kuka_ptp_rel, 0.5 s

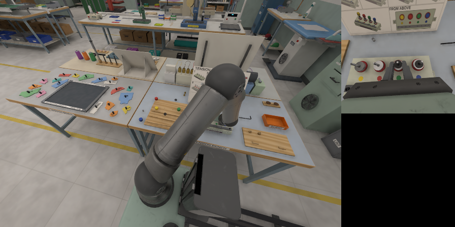R joints 126 40 -5 113 102 29 -136, -250 -510 71, 4 -65 -76, -100 -5 0, 22. Torso joints 509. Base. Camera -48 75 736, 16 -62 -77, -97 -25 0

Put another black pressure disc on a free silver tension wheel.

PTP_REL {A1 -0.20, A2 0.26, A3 -0.13, A4 0.20, A5 1.61, A6 0.02, A7 -1.78}
GRIP(36.9)
